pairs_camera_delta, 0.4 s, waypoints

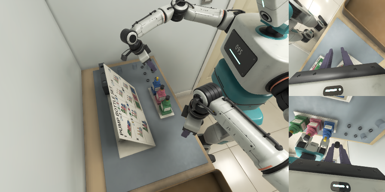R 54 -171 826, 48 37 79, -33 -76 56, 21. L 183 151 601, 1 59 81, -46 72 -52, 35. Base. Camera 754, -1 -59 -81

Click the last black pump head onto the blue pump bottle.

R: position x=+8 y=+43 z=-30 rotation rx=+0.1 ry=+9.7 rz=+12.9 grip=-11 | L: position x=+0 y=+0 z=+0 | base forward=+0 left=+0 turn_left=+0.0
